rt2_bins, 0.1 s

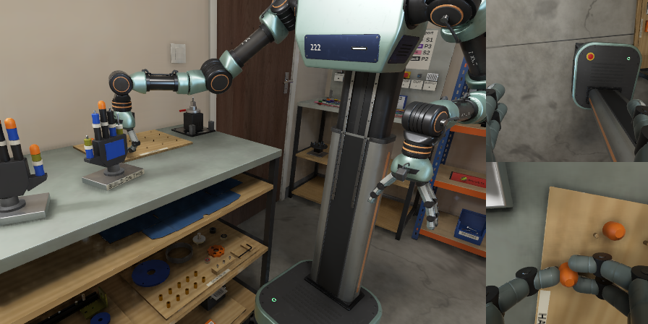R 555 -508 877, 2 -5 -100, 36 -93 6, 8, tips 0 -14 129, 12 9 130, -12 12 131. L 151 262 862, 0 0 -100, 0 -100 0, 126, tips 0 75 145, 12 -74 147, -12 -74 147. Base. Camera 897 479 1226, -63 -69 -36, -75 66 4

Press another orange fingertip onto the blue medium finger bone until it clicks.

0 131 131 142 128 128 128 255 128 128 128 128 128 128 128 128 128 128 128 128 128 128 128 0 128 128 128 128 128 128 128 128 128 128 128 128
